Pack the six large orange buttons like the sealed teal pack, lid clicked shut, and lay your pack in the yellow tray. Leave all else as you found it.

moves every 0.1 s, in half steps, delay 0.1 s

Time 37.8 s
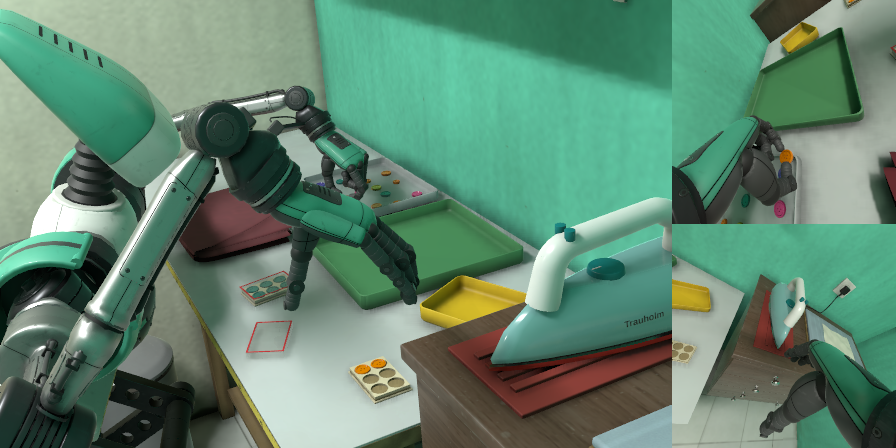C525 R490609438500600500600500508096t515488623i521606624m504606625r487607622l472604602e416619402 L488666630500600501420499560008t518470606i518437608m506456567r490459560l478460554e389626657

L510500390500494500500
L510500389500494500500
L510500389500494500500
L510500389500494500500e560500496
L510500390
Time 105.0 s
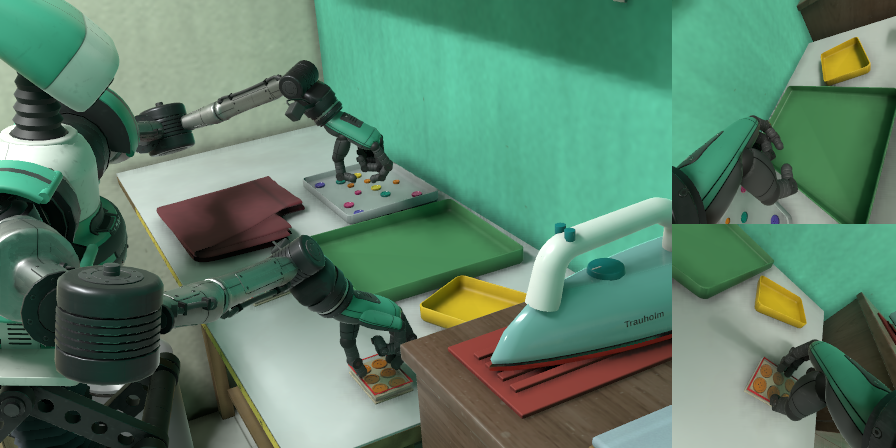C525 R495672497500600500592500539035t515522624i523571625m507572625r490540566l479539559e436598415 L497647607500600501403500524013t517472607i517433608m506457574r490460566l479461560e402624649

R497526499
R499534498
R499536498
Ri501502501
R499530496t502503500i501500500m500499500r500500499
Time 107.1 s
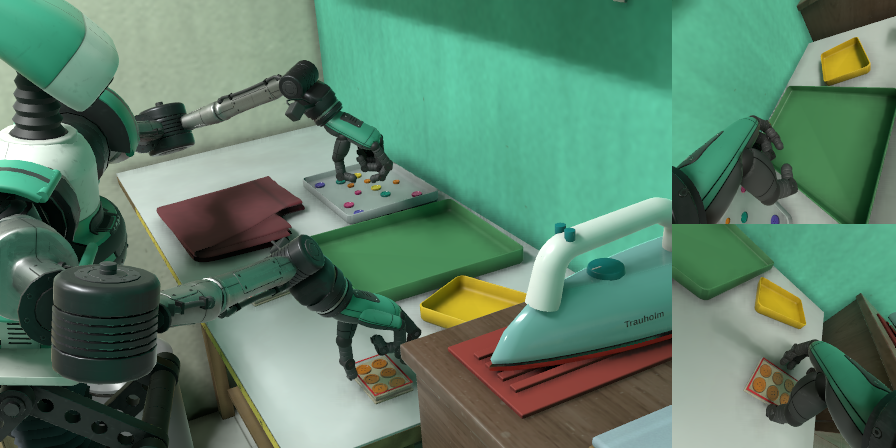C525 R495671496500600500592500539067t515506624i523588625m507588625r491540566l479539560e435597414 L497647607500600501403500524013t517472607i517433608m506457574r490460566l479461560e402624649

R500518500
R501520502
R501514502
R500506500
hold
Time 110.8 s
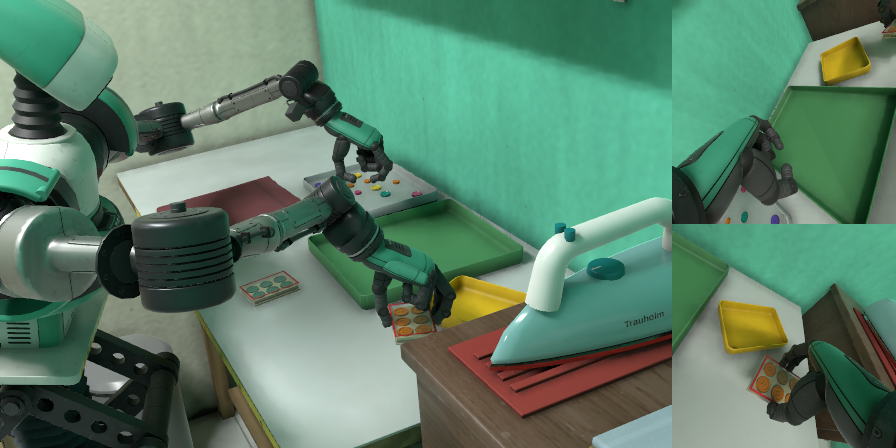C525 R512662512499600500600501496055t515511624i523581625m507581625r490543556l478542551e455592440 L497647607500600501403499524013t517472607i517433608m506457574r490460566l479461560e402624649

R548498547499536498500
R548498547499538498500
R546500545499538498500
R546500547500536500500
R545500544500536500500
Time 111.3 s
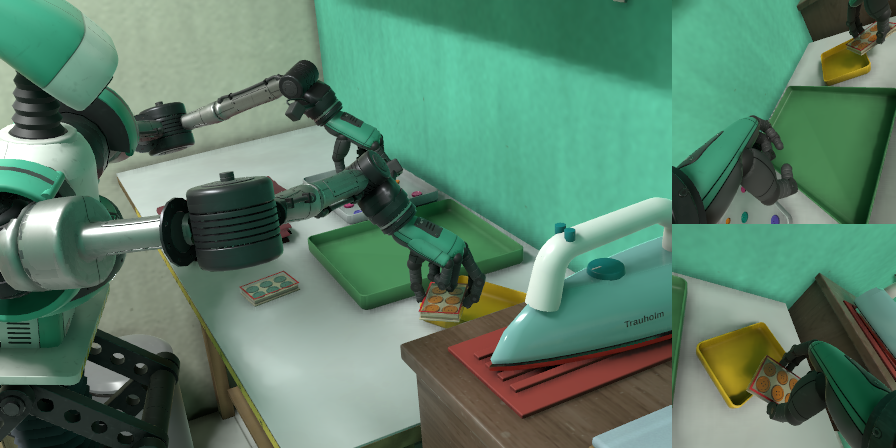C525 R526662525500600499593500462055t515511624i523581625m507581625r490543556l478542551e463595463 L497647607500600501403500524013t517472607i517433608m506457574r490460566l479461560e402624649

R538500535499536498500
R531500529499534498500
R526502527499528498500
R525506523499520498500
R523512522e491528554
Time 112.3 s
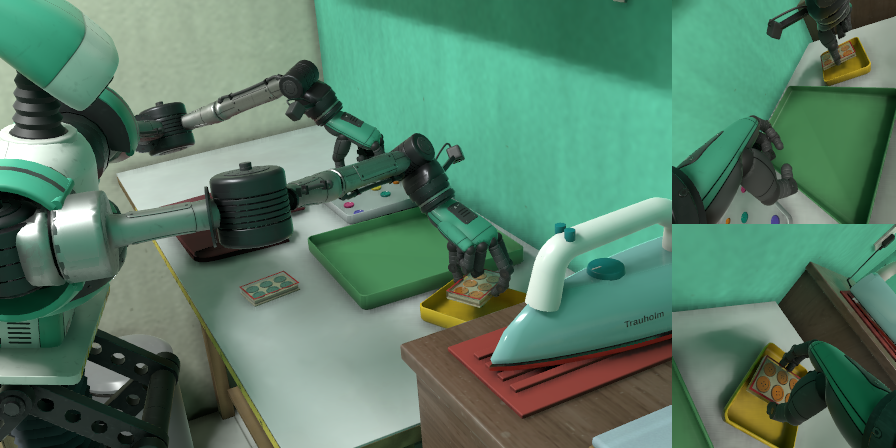C525 R538665536500600499576499435055t515511624i523581625m507581625r490543556l478542551e462604490 L497647607500600501403500524013t517472607i517433608m506457574r490460566l479461560e402624649

hold
hold
hold
R494512489500506500500
R491526480501510502500e502524482
R494534483e501536485
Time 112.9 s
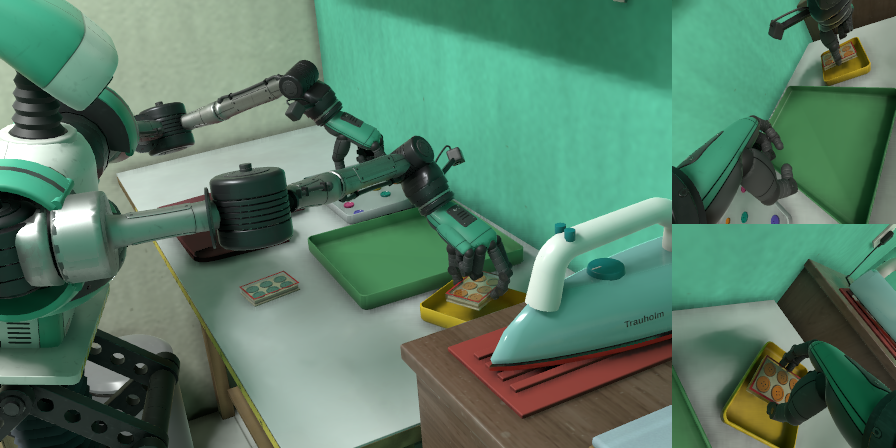C525 R537667534500600499574499432055t515511624i523581625m507581625r490543556l478542551e462606489 L497647607500600500403500524013t517472607i517433608m506457574r490460566l479461560e402624649

R497536492e499536496
R500530500
R499522503
R498510501
R499504498
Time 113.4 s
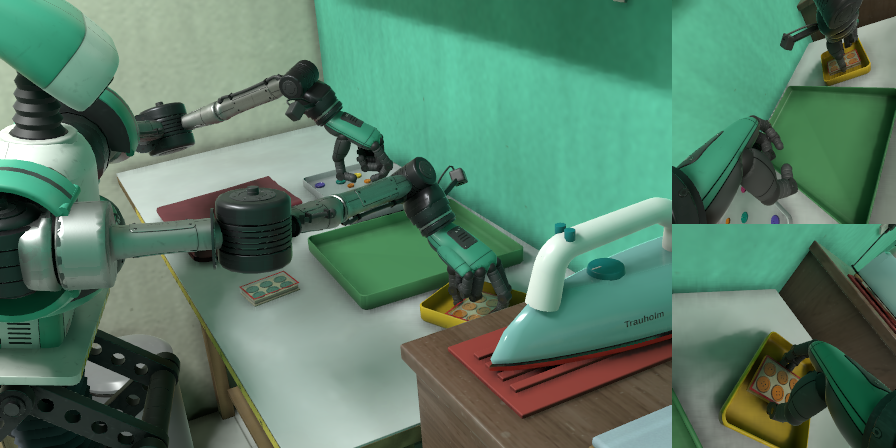C525 R537674534499600499573500432055t515511624i523581625m507581625r490543556l478542551e461611489 L497647607500600500403500524013t517472607i517433608m506457574r490460566l479461560e402624649

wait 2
Rt501509499i500495499m499496499
R500498500t500503500i500498500m500498500
R500488500t500499500i500501500m500501500
R500474500t500499500i500502500m500502500
R499464498t500499500i500502500m500502500
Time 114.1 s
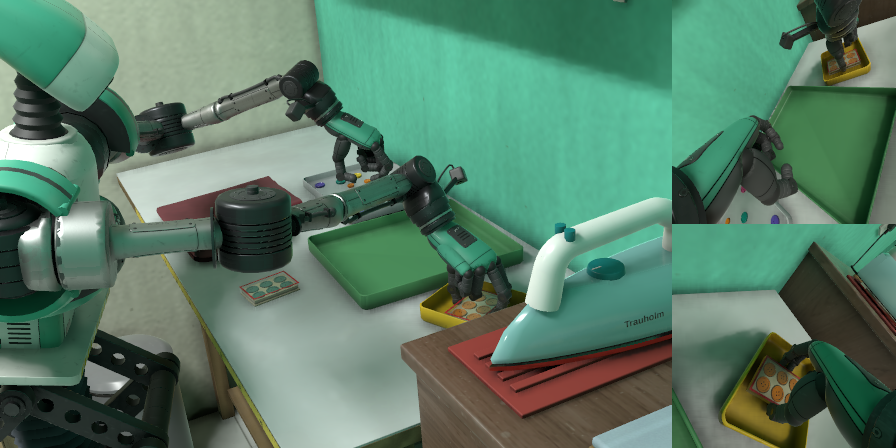C525 R537672533499600499573500432058t515509624i524582625m507582625r490543556l478542551e462610488 L497647607500600500403500524013t517472607i517433608m506457574r490460566l479461560e402624649

R497458499t500498500i500503500m500503500
R495446498t500495500i500505500m500505500r500499502l500499501
R489434493t500496500r500497503
R472430480t500498500r500498506l501498505
R454432472l500499503
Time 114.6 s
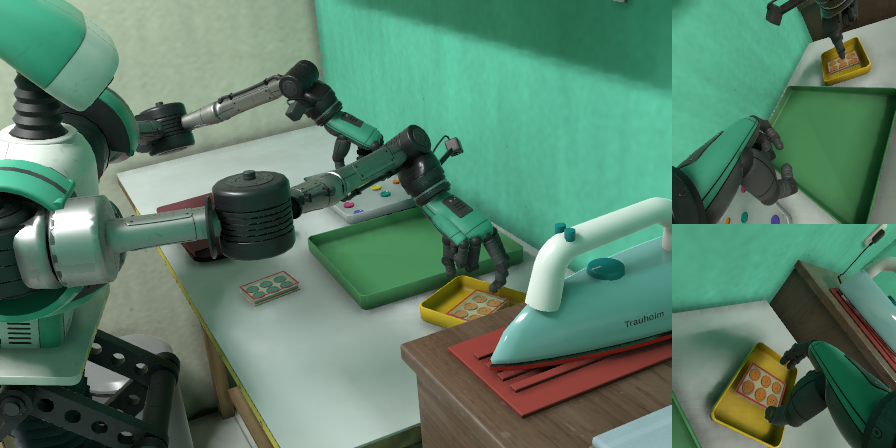C525 R534657532500600499573500432068t515505624i524588625m507588625r491540559l478541552e463603482 L497647607500600500403500524013t517472607i517433608m506457574r490460566l479461560e402624649

R448444465r500500503l501499506
R450456467r500500502
R460470476r500500502l501499504
R473478484l500500502
R486490490r500500502l500500501
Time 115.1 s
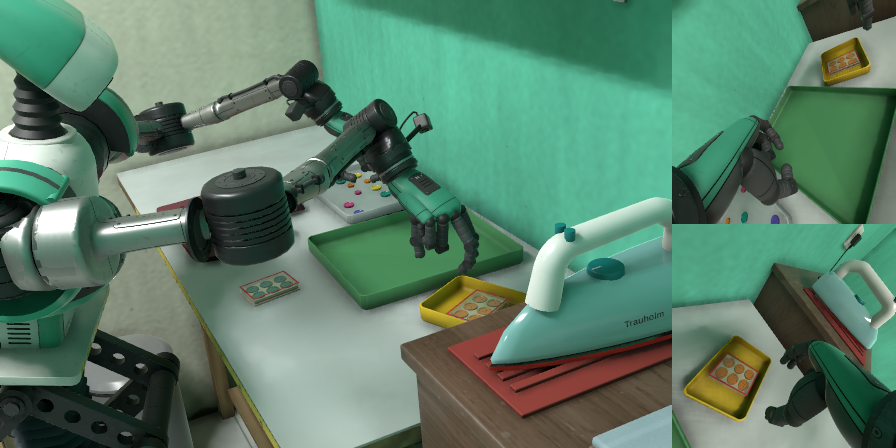C525 R522646525500600499573500432068t515505624i524588625m507588625r491540564l479539559e463597467 L497647607500600500403500524013t517472607i517433608m506457574r490460566l479461560e402624649

R494498496r500500502l500500501
hold
hold
hold
hold
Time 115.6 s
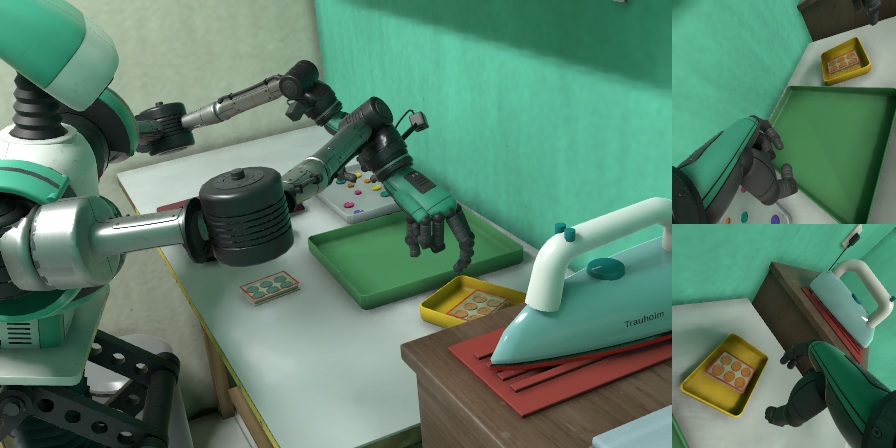C525 R522646524499600499573500432068t515505624i524588625m507588625r491540566l479539560e463597467 L497647607500600501403500524013t517472607i517433608m506457574r490460566l479461560e402624649

hold
hold
hold
hold
hold
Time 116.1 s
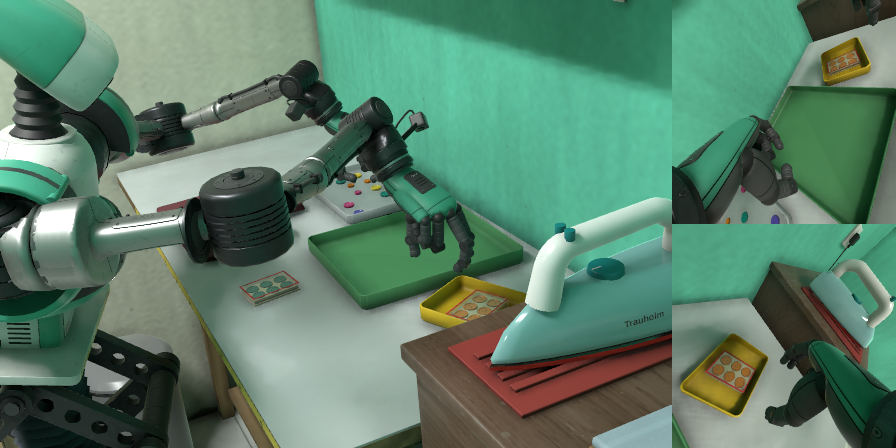C525 R522646524499600499573500432068t515505624i524588625m507588625r491540566l479539560e463597467 L497647607500600501403500524013t517472607i517433608m506457574r490460566l479461560e402624649

done
